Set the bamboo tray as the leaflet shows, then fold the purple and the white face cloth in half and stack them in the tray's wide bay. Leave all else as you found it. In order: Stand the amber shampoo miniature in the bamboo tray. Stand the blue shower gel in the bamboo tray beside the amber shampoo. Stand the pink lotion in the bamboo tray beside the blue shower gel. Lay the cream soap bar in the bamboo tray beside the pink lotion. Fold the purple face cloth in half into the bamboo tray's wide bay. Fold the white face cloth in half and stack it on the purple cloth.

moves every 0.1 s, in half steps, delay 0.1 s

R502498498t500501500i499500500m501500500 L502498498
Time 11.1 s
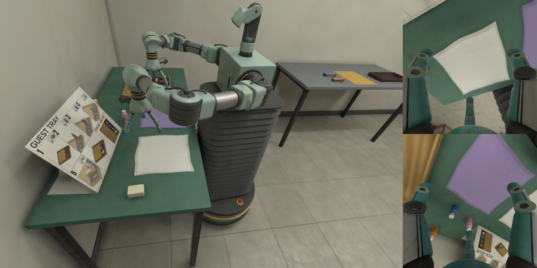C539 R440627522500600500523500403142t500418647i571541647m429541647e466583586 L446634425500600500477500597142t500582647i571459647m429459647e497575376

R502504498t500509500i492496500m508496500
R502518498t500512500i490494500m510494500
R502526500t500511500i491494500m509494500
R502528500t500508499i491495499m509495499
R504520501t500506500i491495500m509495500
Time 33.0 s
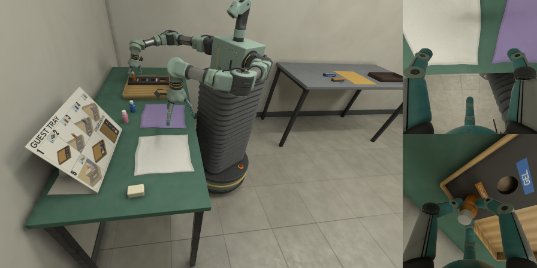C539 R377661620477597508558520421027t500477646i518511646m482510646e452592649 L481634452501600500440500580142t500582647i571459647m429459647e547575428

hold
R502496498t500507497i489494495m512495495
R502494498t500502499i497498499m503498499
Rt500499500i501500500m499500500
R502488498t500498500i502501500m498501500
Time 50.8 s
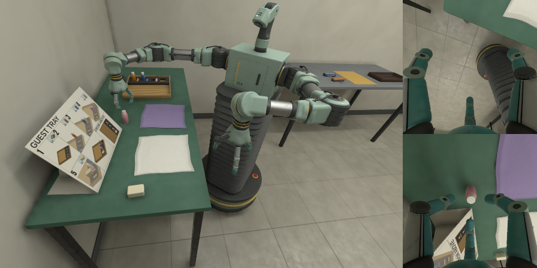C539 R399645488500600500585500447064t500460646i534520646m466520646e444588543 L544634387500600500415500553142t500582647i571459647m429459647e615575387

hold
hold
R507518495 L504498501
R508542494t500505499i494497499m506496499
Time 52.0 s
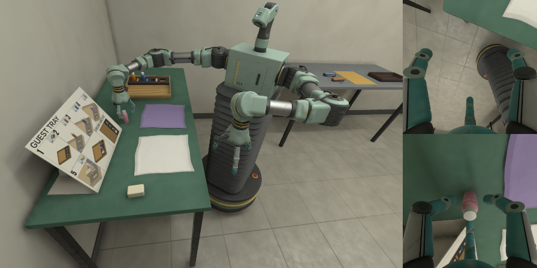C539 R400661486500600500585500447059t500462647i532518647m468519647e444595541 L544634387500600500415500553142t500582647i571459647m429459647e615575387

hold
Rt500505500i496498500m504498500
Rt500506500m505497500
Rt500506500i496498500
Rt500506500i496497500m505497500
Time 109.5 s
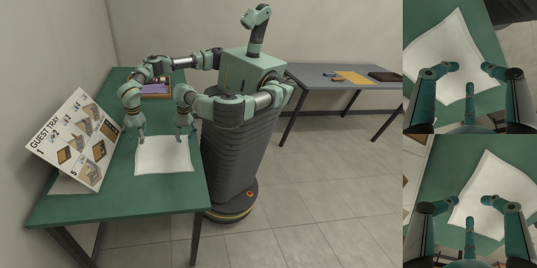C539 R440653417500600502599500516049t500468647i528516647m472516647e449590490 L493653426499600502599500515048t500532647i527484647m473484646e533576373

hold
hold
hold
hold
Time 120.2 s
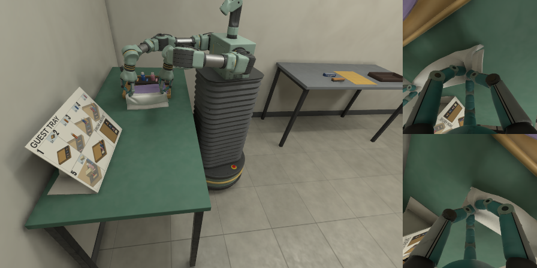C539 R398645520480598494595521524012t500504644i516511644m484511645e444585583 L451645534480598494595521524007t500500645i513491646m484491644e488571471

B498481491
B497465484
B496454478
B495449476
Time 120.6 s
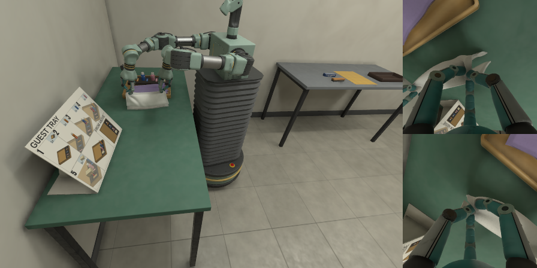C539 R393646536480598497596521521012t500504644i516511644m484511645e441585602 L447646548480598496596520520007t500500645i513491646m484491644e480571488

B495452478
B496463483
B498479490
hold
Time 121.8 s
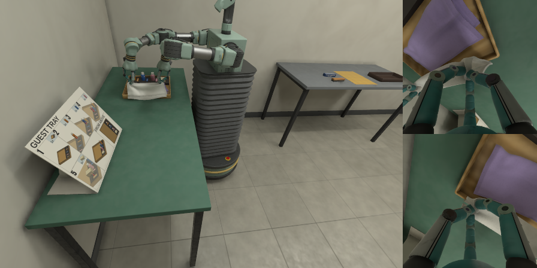C539 R388646562480598497597521515012t500504644i516511644m484511645e439585623 L442645571480598497597521515007t500500645i513491646m484491644e473571507

hold
hold
hold
hold
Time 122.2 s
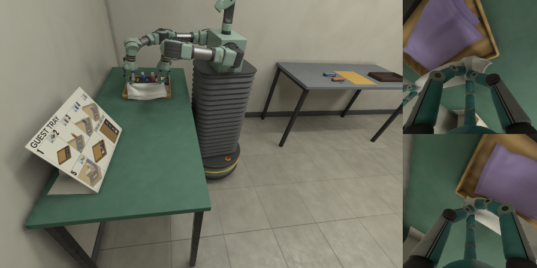C539 R388646562480598497597520515012t500504644i516511644m484511645e439585622 L442646570480598497597521515007t500500645i513491646m484491644e473571507

R499506520 L498506520
R495516542 L493516539
R491528566 L488528563
R488534579 L487534577
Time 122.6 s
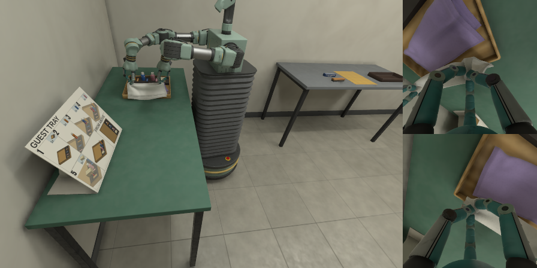C539 R387648566480598497597521515012t500504644i516511644m484511645e438586627 L441648574480598497597520515007t500500645i513491646m484491644e471573511

R490534582498500500500 L488534581
R491532578 L491532578
R492530572 L492532572
R493530566 L491530566
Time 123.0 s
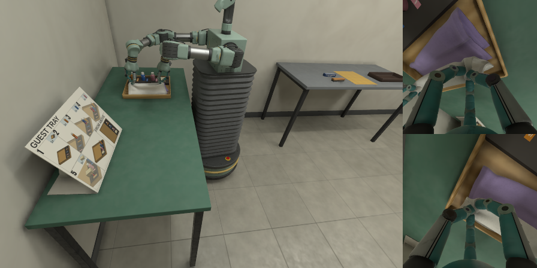C539 R385654579480598496597521515012t500504644i516511644m484511645e437589639 L439653587480598496597520515007t500500645i513491646m484491644e467577523

R492530564 L492532562
R493532560 L493532560
R494534554 L494534554
R495534548 L495534548
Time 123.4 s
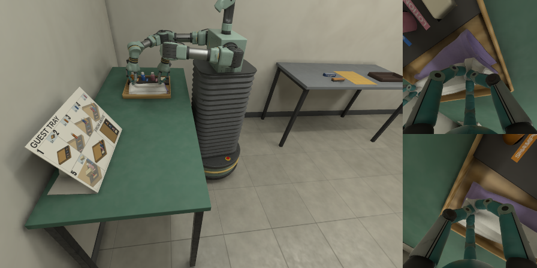C539 R383659588480598496597520515012t500504644i516511644m484511645e437592647 L437659597480598496597520515007t500500645i513491646m484491644e466582534

R497532540 L497532538
R497528532e501518513 L499528533e499536531
R499518520e503520507 L499520520
Re502516500
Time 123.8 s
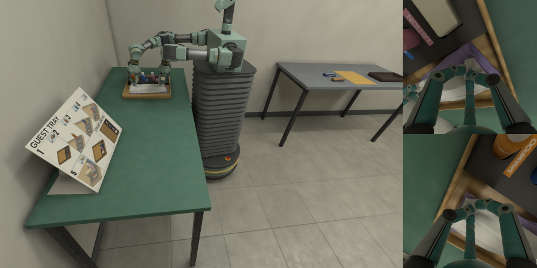C539 R383664594480598496597520515012t500504644i516511644m484511645e438595651 L436664602480598496597520515007t500500645i513491646m484491644e466586539

hold
R504500501
hold
hold
hold
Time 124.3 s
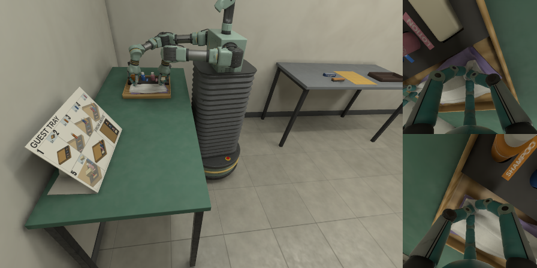C539 R383665595480598496597520515012t500504644i516511644m484511645e438596652 L436665603480598497597521515007t500500645i513491646m484491644e466587540

hold
L503498497
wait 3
Lm509505496
Rt500499499i494495497m506495497 Lt500500498i492506495m504502498
Rt500480502i504501500m496501500 Lt500518501i505499499m495497501
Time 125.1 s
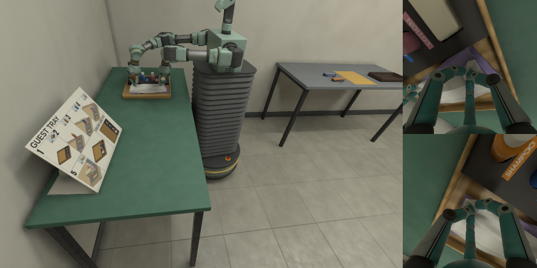C539 R383665595480598496597520515012t500503644i516510644m484510645e438596652 L436665603480598497597521515008t500501645i513491646m484491644e466587540

Rt500471502i511505502m490505502 Lt500529502i513494501m489493503
Rt500468501i511507502m488507502 Lt500526502i515491502m488493503
Rt500481500m489507502 L502496498t500517501i511493502m492495502
Rm492505501 Lt500506500
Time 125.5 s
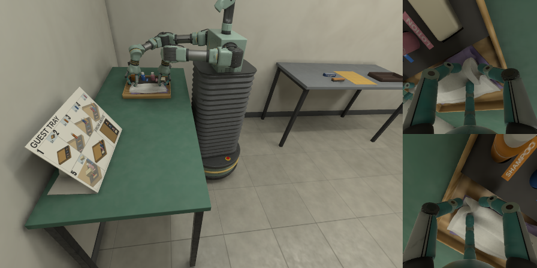C539 R382665595480598496597520515045t500470646i527515646m473515646e438596652 L436665603480598497597521515045t500530647i527485647m473485646e466587540

Rt500498501m494503501 Li501499500
R502492498 L502492498
R502472498 L502474498
R504448499m499501500 L502448498
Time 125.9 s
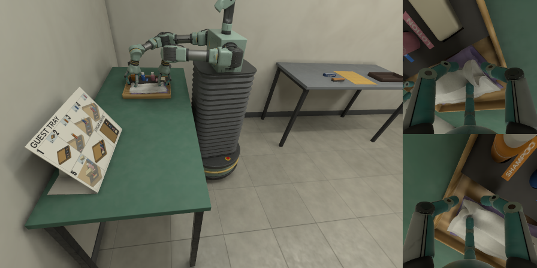C539 R382664595480598496597520515051t500468647i528516646m469518647e438596652 L436664603480598496597521515048t500532647i528484647m472484646e466587540

R506420501m501500500 L505420495
R511400505m503498500 L508400490
R524392514m504498500 L514394474
R540394523500500498500 L524394458500500498500
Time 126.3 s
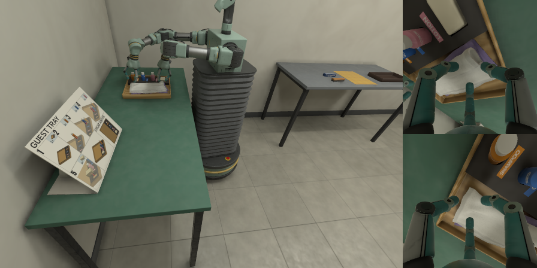C539 R383651595480598496597521515050t500468647i528516646m471517647e437588654 L437651602479598497597521515048t500532647i528484647m472484647e466577537

R563408539501500494500 L536408430501500494500
R580424553502500492500 L548424406502500492500e519456398
R597440563502500490500 L556442388502500490500
R605452569502500490500 L560454378502500490500
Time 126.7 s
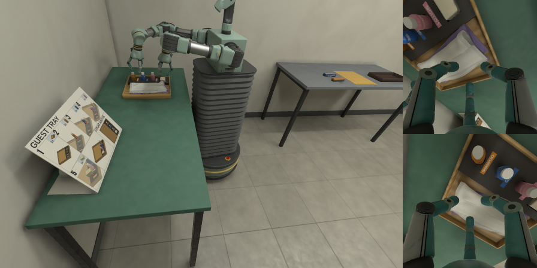C539 R394638603482598497597518515048t500468647i528516646m472516647e440579666 L443638589483598498597518515048t500532647i528484647m472484647e469568523

R609460570503500488500 L561460374500500490500
R611462572503500488500 L563462375500500490500
R611464572503500488500 L564464373501500488500
R611464572503500488500 L564464373501500488500
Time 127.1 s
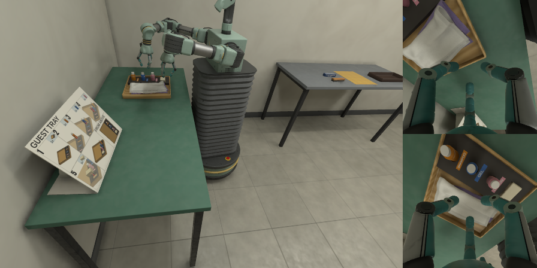C539 R411632614488599498598513516048t500468647i528516646m472516647e445576680 L452632570488599498598512515048t500532647i528484647m472484647e476563503

R611464572503500488500 L564464373501500488500
R611464572503500488500 L564464373500500490500
R611464572503500488500 L563464375500500490500e589488387
R609464572503500488500 L563466377500500490500e594494394
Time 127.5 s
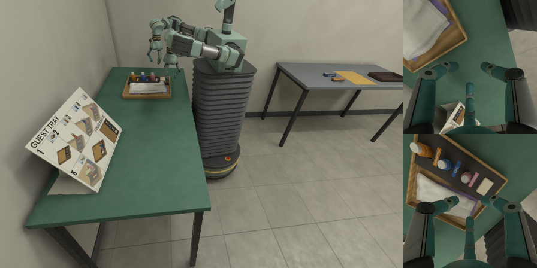C539 R428627625493600499599507516048t500468647i528516646m472516647e452573693 L461627550493600499599507515048t500532647i528484647m472484647e488560484

R600468566502500490500 L559468386502500490500
R590470557502500490500 L552470397502500490500
R570476544 L541476419
R552482534501500494500 L530482439499500494500
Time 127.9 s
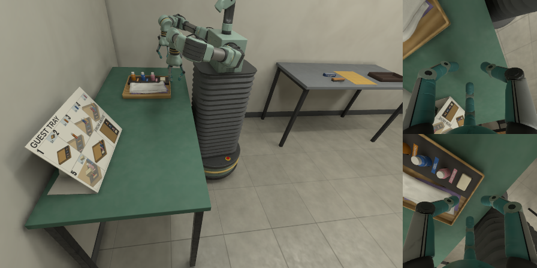C539 R443622635498600500599502516048t500468647i528516646m472516647e460572703 L470622533498600501599502515048t500532647i528484647m472484647e503559470

R532490522 L519490463
L510494482
R507496504
hold
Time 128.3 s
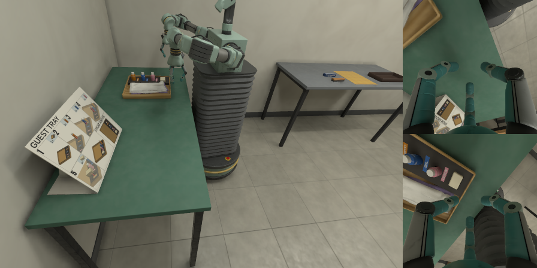C539 R447621637499600500599501516048t500468647i528516646m472516647e462572705 L472621528500600500599500515048t500532647i528484647m472484647e507559467

hold
hold
hold
hold
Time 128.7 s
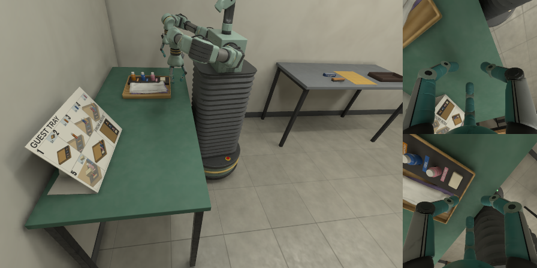C539 R447621637499600500599501516048t500468647i528516646m472516647e462572705 L472621528500600500599500515048t500532647i528484647m472484647e507559467

hold
hold
hold
hold
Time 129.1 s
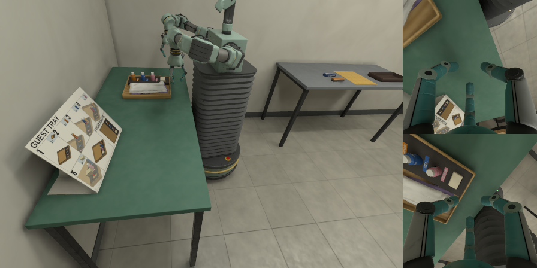C539 R447621637499600500599501516048t500468647i528516646m472516647e462572705 L472621528500600500599500515048t500532647i528484647m472484647e507559467

done
